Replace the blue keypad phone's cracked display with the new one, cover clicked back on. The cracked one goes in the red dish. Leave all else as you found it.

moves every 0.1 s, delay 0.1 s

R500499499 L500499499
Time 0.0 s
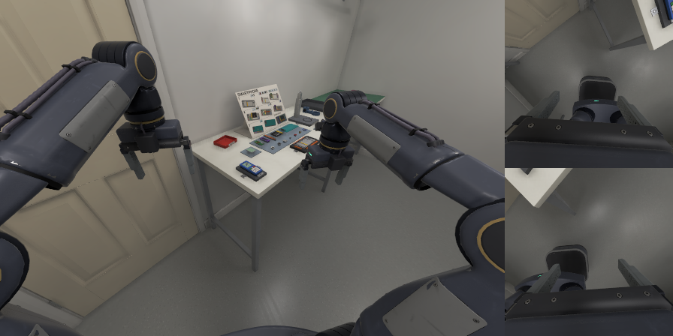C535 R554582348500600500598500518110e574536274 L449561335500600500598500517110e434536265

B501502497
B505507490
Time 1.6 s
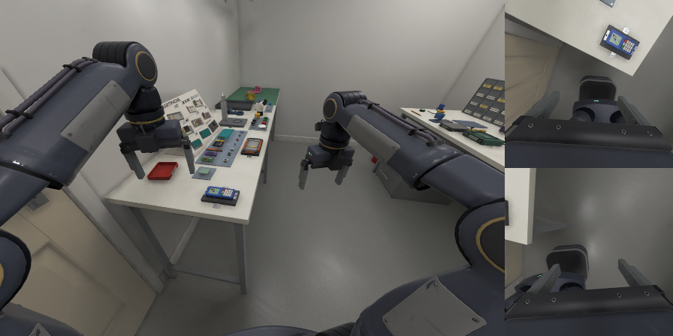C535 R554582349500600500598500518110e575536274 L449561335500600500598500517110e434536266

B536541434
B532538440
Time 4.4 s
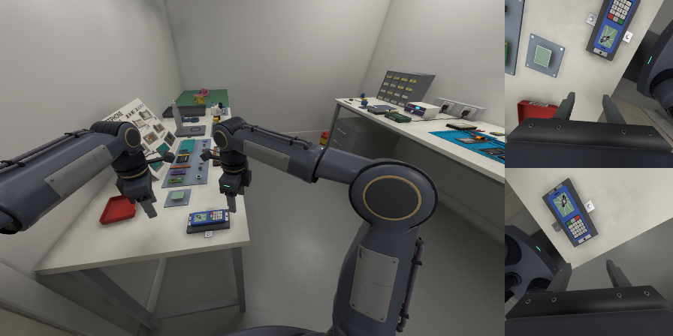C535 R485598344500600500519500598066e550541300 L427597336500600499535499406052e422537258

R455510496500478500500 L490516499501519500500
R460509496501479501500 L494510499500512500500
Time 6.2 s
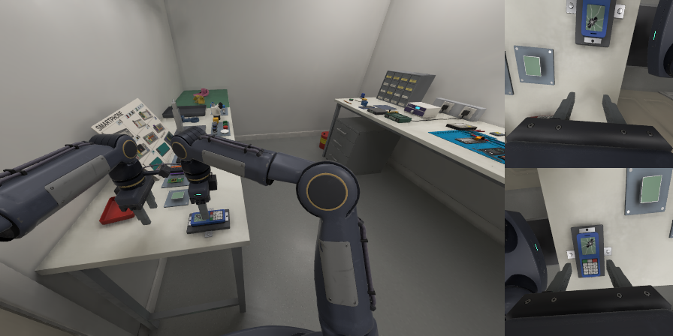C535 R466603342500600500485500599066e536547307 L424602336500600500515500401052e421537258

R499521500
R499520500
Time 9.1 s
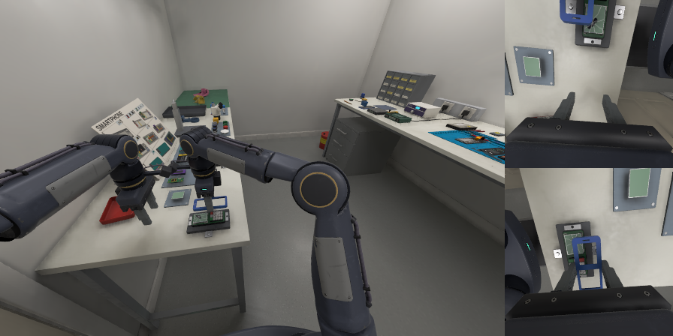C535 R468605356500600500485500599047e533552314 L426603336500600500515500401052e422537258

R514505550 L537504505
R514505549 L544505506
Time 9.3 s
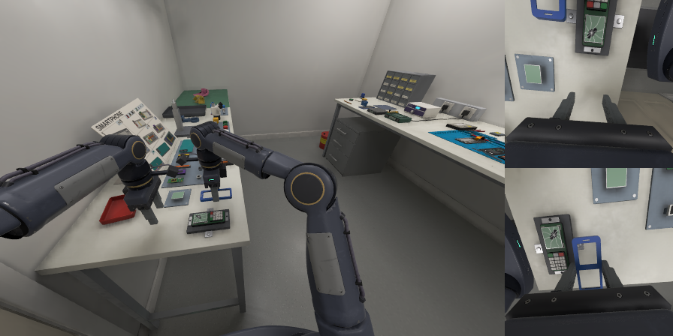C535 R470606364500600499485501599047e532555316 L430603337500600500515500401052e422537259

R513505545 L546505507
R509503534 L544505507
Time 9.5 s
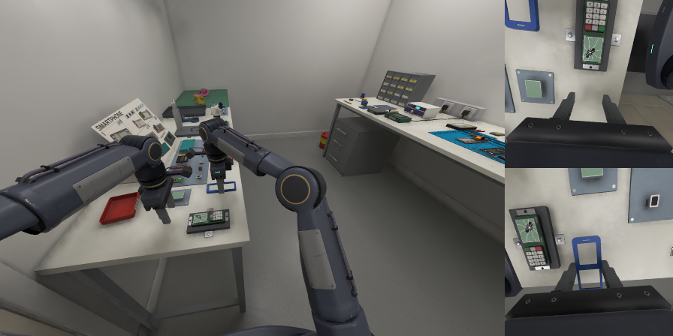C535 R474608377500600499485501599047e527564323 L442605339500600500515500401052e425537264

R506501523 L540504506500500500500
R503500510 L529503503
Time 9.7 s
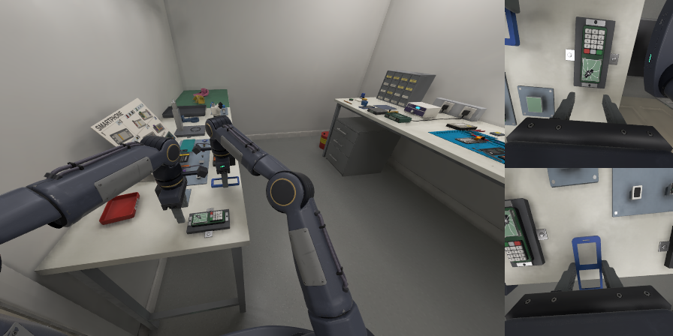C535 R476609384500600499485501599047e523568325 L451606340500600500515500401052e428538267

L520502502
L510500501
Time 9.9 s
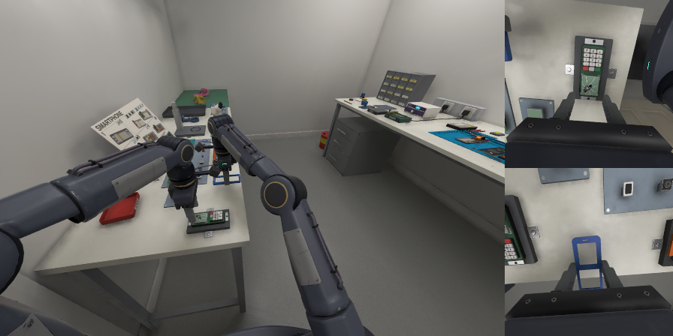C535 R476609386500600500485500599047e522569325 L457607341500600500515500401052e429538269

hold
R500499499
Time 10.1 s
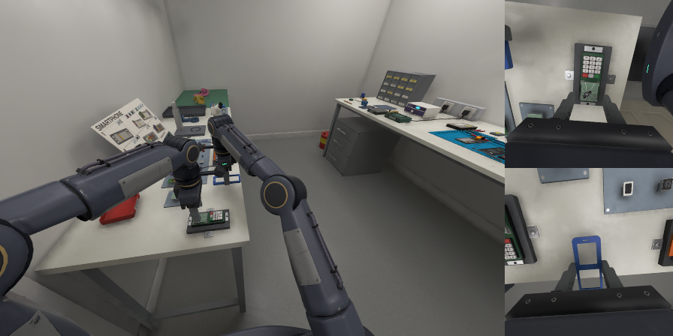C535 R476609386500600500485500599047e522569325 L459607342500600500515500401052e429538270

hold
hold
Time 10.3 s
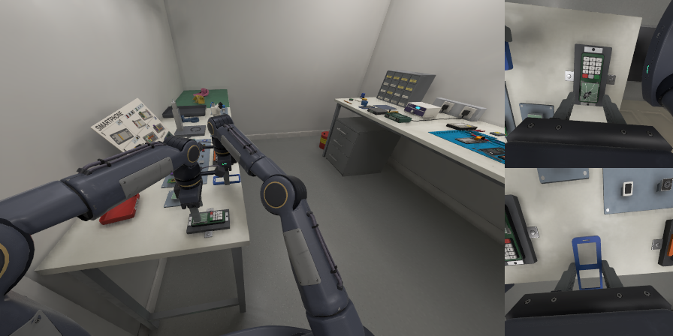C535 R476609386500600500485500599047e522569325 L459607342500600500515500401052e429538270

hold
hold
L501504498
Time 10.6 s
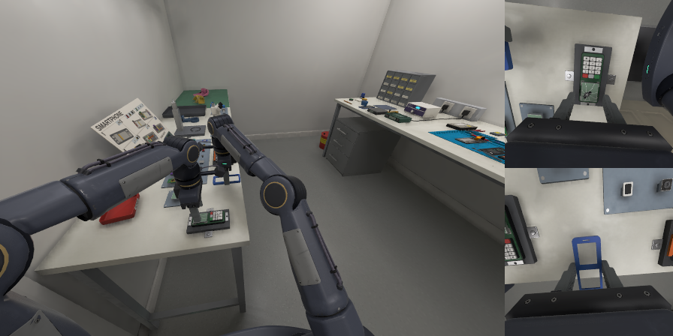C535 R476609386500600500485500599047e522569325 L459607342500600500515500401052e429538270

R501499499 L501509498
L501511499
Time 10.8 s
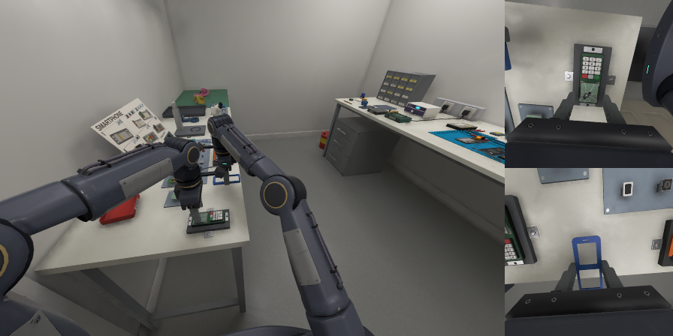C535 R476609386500600500485500599047e522569325 L459609341500600500515500401052e429538270

L501511499
L501510498
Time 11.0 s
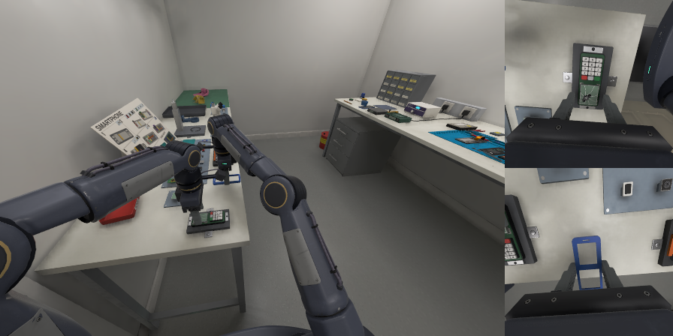C535 R476609386500600500485500599047e522569325 L459612341500600500515500401052e429538270

L500508499
hold
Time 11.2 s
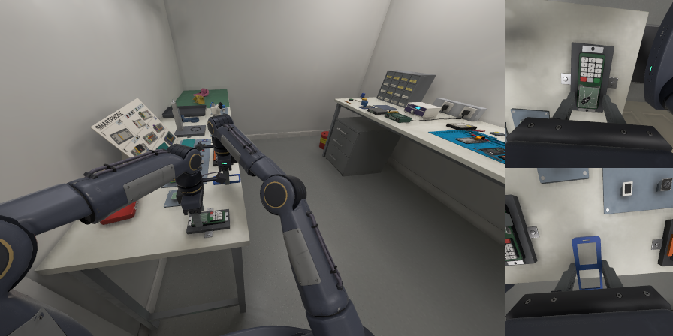C535 R476609386500600500485500599047e522569325 L459614341500600500515500401052e429538270

hold
L501499499500500500479
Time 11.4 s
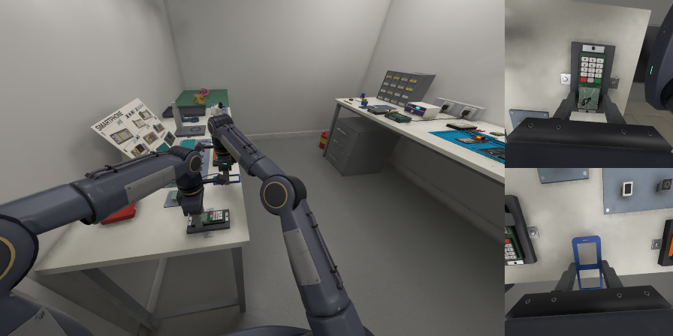C535 R476609386500600500485500599047e522569325 L459614341500600500515500401052e429538271

hold
hold
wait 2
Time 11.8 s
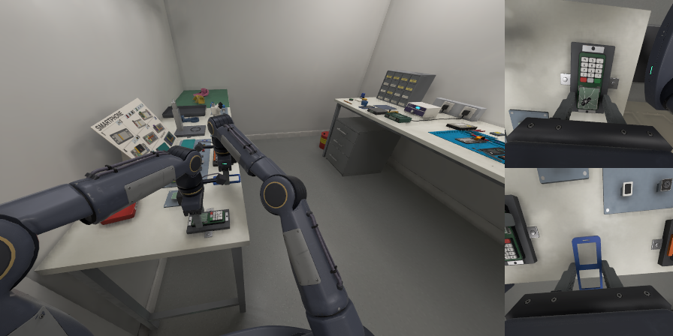C535 R476609386500600500485500599047e522569325 L459614341500600500515500401041e429538271

hold
hold
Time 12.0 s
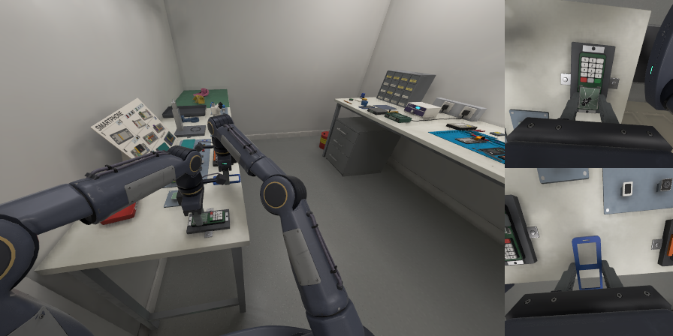C535 R476609386500600500485500599047e522569325 L459614341500600500515500401035e429538271

hold
L501499499500500500493
L501499499500500500504
hold
L500500499
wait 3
L500494499
L499488499
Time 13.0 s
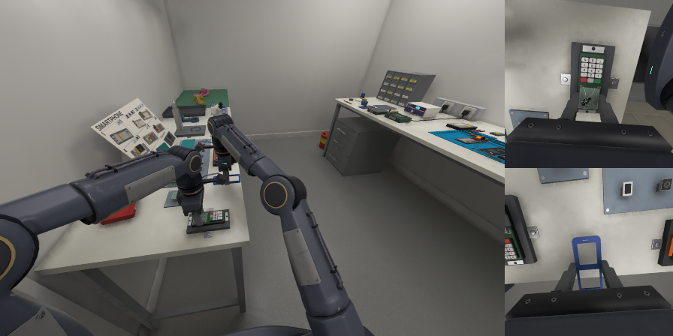C535 R476609386500600500485500599047e522569325 L459614341500600500515500401035e429538270

L490485501
L478486503
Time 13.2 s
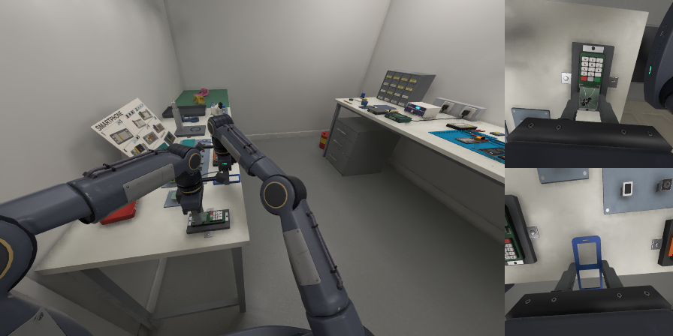C535 R476609386500600500485500599047e522569325 L458611341500600500515500401035e429538269

L464491506
L453497508
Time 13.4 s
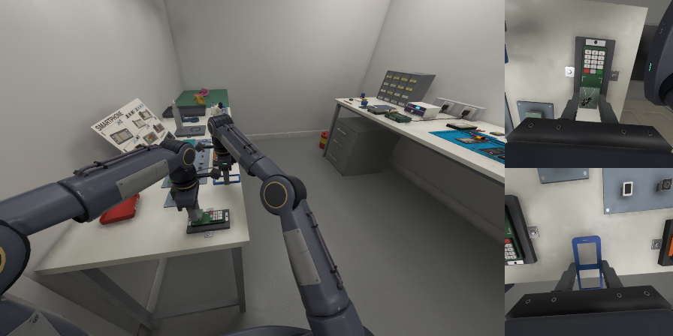C535 R476609386500600500485500599047e522569325 L452608342500600500515500401035e427538269

L447500509
L448499509
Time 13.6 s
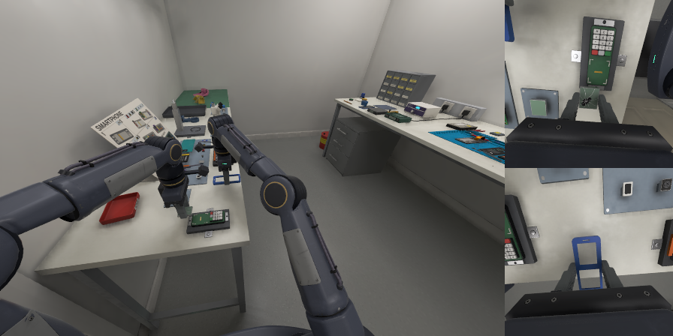C535 R476609386500600500485500599047e522569325 L441608344501600500515499401035e424539268

L449499509
L447499509
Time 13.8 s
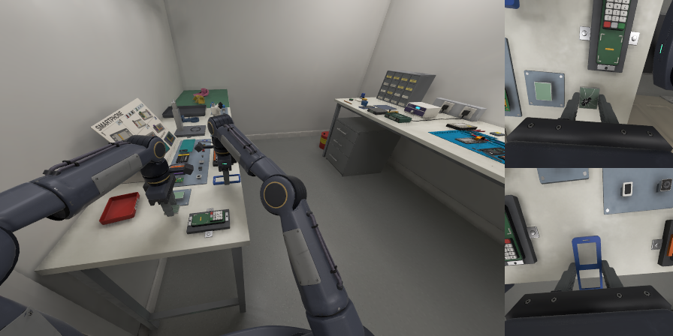C535 R476609386500600500485500599047e522569325 L429608347501600499515499401035e422540269

L448499509
L448500509
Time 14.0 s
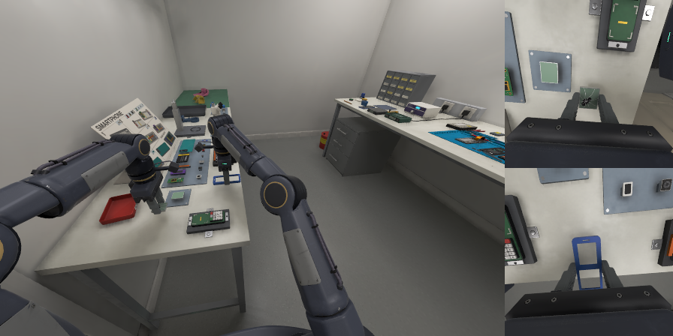C535 R476609386500600500485500599047e522569325 L418608349501600500515499401035e419542271

L448500509
L449499508
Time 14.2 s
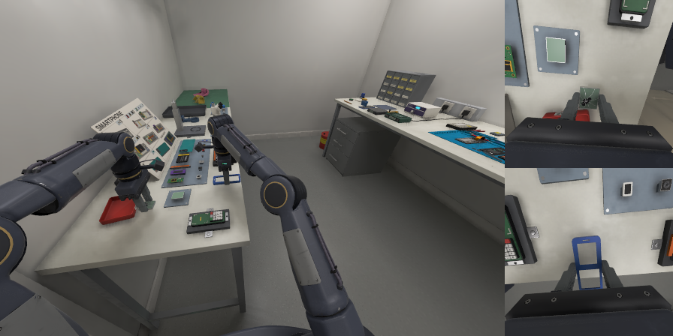C535 R476609386500600500485500599047e522569325 L406608351501600499515499401035e417545274

L452499508
L455500508
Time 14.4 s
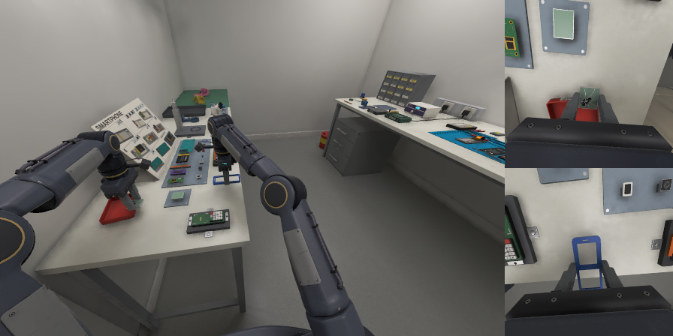C535 R476609386500600500485500599047e522569325 L395608353501600499515499401035e414548278

L467503506
L481504503
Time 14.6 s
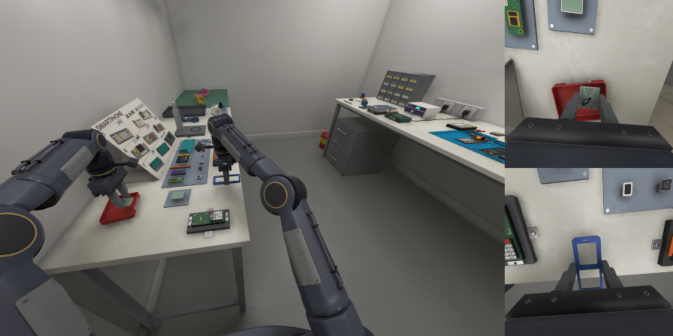C535 R476609386500600500485500599047e522569325 L385608354501600499515499401035e412551281

L493502500
hold
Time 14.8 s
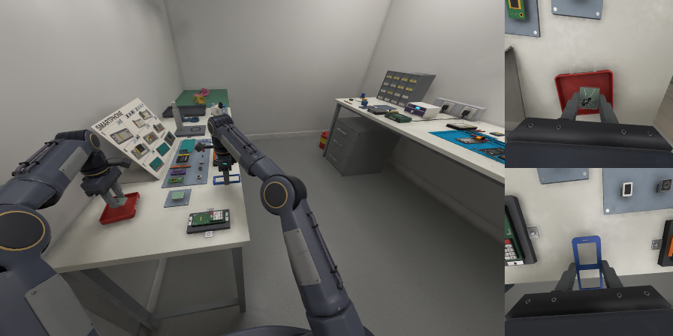C535 R476609386500600500485500599047e522569325 L382609355500600500515500401035e411552282

hold
L501499500
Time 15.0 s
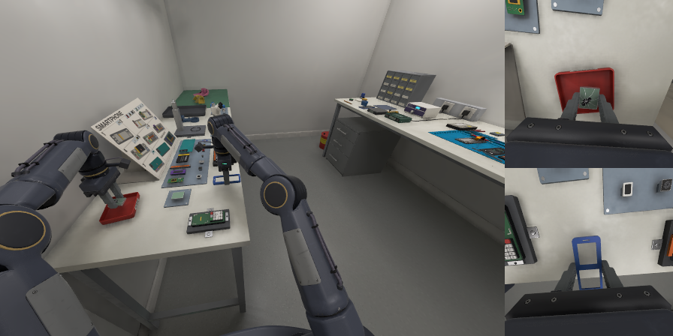C535 R476609386500600500485500599047e522569325 L382610355500600500515500401035e411552282

hold
L501500499
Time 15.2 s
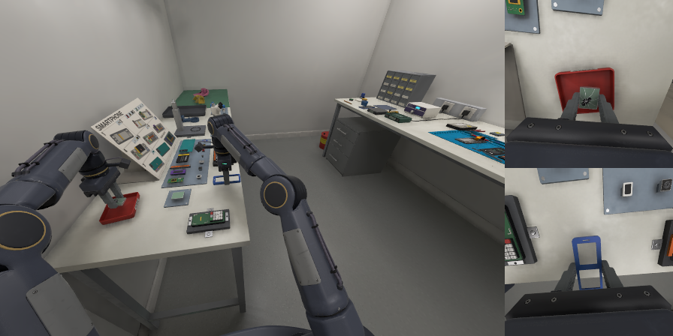C535 R476609386500600500485500599047e522569325 L382610355500600500515500401035e411552282

L501506499
L501513499
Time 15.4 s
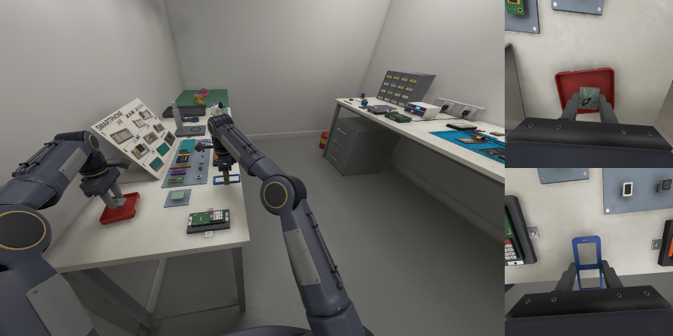C535 R476609386500600500485500599047e522569325 L382611355500600500515500401035e411552282

L501516499
L501515499
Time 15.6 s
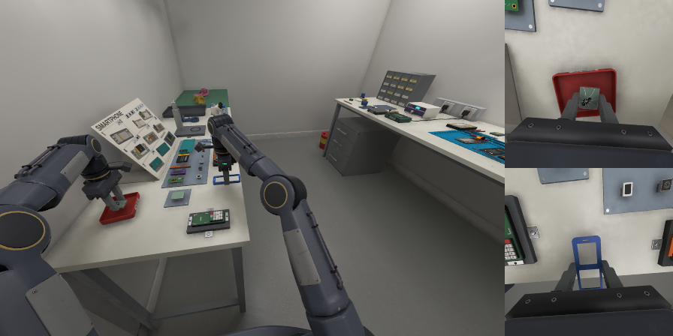C535 R476609386500600500485500599047e522569325 L382614355500600500515500401035e410552282

L501512499
L501508499500500501511
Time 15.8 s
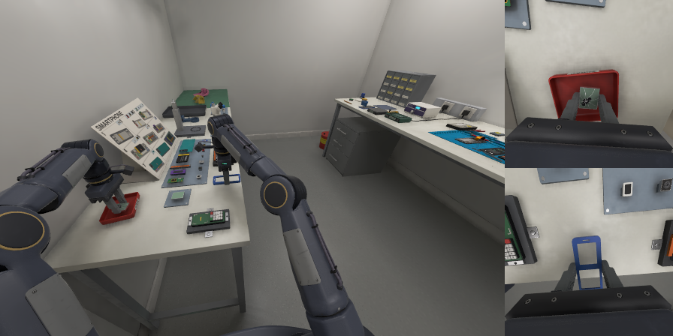C535 R476609386500600500485500599047e522569325 L382618355500600500515500401035e410552282

L501504499
hold
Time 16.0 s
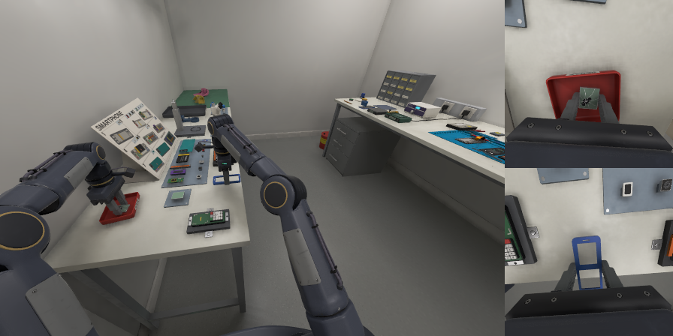C535 R476609386500600500485500599047e522569325 L382618355499600500515500401035e410552282

hold
hold
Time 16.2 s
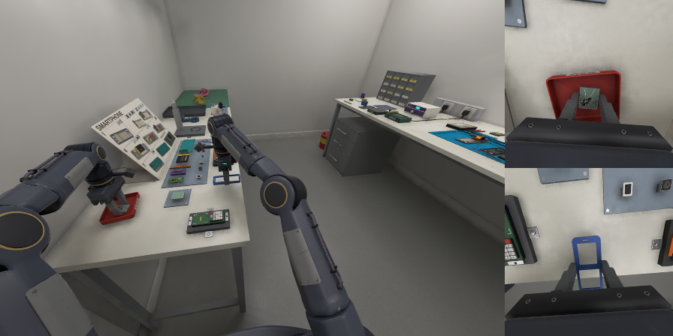C535 R476609386500600500485500599047e522569325 L382619355500600499515500401046e410552282

hold
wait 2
L501491499
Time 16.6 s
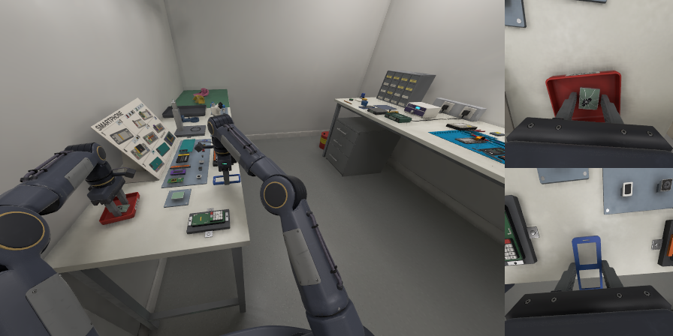C535 R476609386500600500485500599047e522569325 L382619355500600500515500401046e410552282

L503483500
L511478503
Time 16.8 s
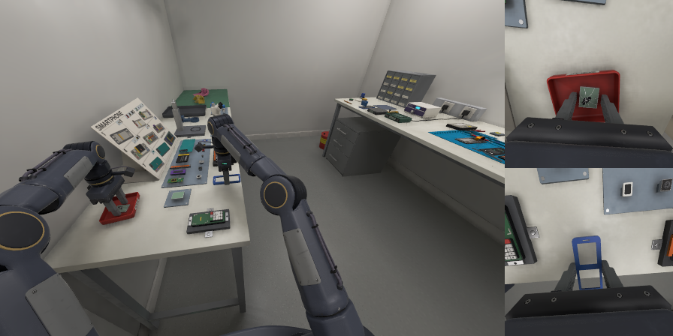C535 R476609386500600500485500599047e522569325 L382616355499600500515500401046e410552282

L521478506500500500506
L534485510
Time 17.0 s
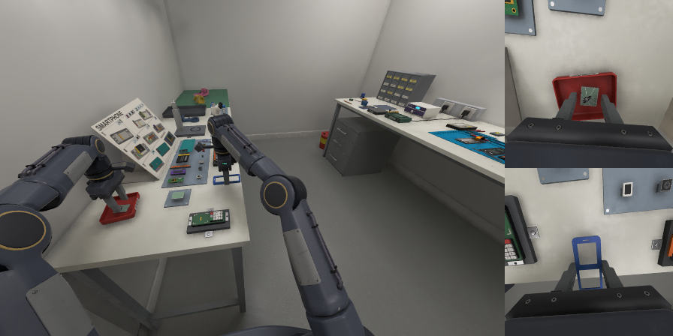C535 R476609386500600500485500599047e522569325 L386611356500600500515500401046e412551282

L543494513
L546499514
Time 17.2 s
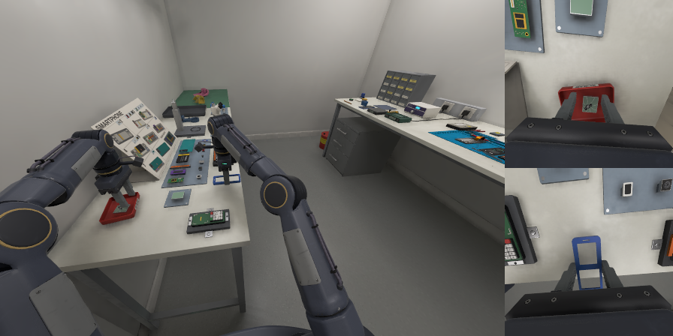C535 R476609386500600500485500599047e522569325 L395610359499600500515500401052e415550283

L548500514
L548499514501501500500
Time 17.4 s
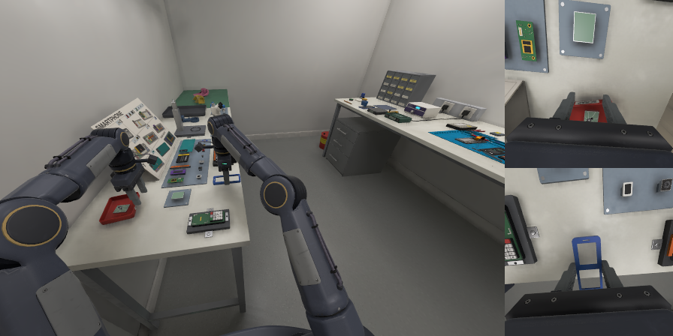C535 R476609386500600500485500599047e522569325 L406610363499600499515500401052e418550285

L545499513
L543499512
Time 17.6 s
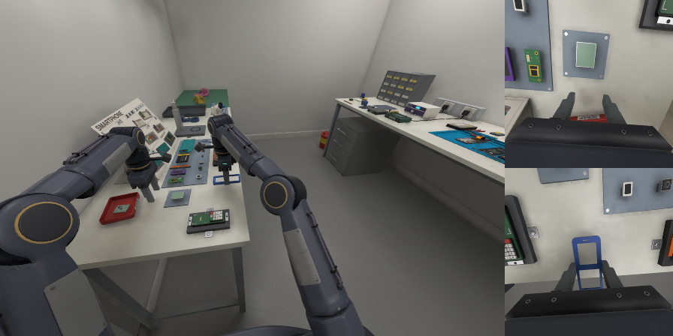C535 R476609386500600500485500599047e522569325 L415610366499600500515500401052e422550287

L539499512
L529499509
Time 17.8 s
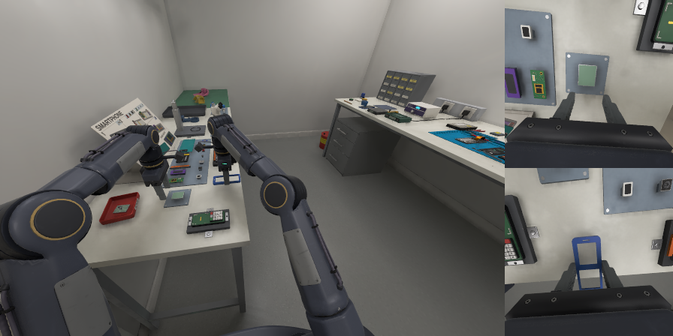C535 R476609386500600500485500599047e522569325 L424610369499600500515500401052e425550290

L519500505
L510499502
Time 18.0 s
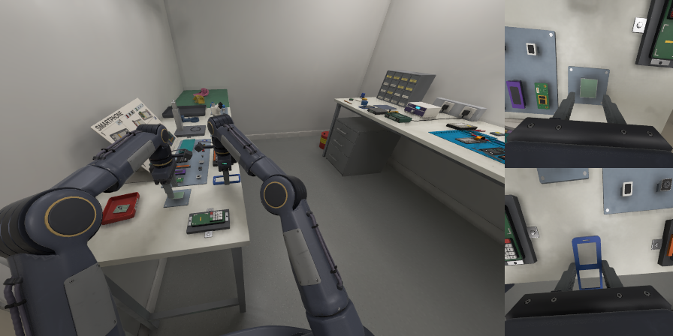C535 R476609386500600500485500599047e522569325 L428610370499600500515500401052e427551291

hold
hold
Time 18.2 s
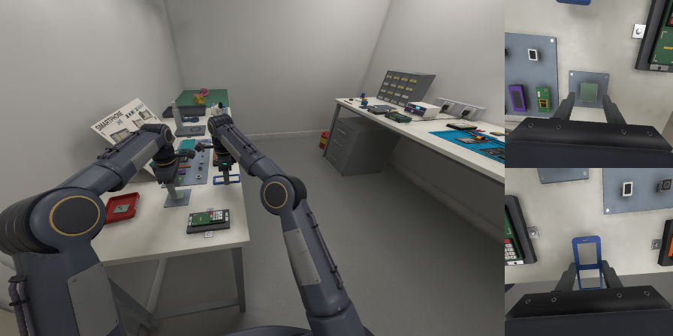C535 R476609386500600500485500599047e522569325 L429610370499600500515500401052e427551291

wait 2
L500504499
L500509499
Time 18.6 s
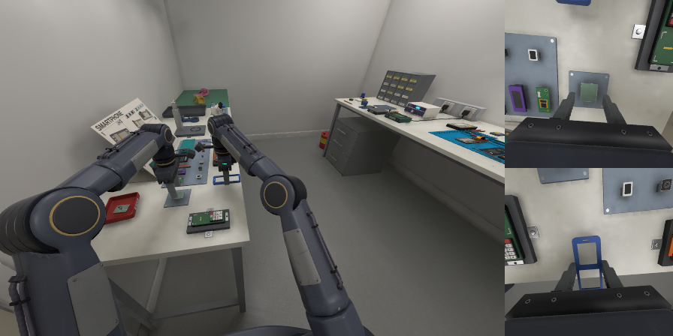C535 R476609386500600500485500599047e522569325 L429610370500600500515500401052e427551291

L500511499
L500510499
